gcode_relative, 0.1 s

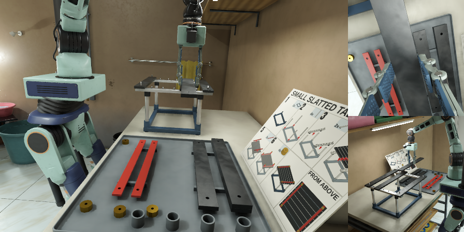R 501 -94 271, 1 -1 -100, 100 -1 1, 46. Base. Camera 474 -890 362, -2 96 -28, 100 4 5

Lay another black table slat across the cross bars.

G91 G1 X-8.7 Y27.1 Z-0.7 A0.0 B0.0 C0.0 S35.4
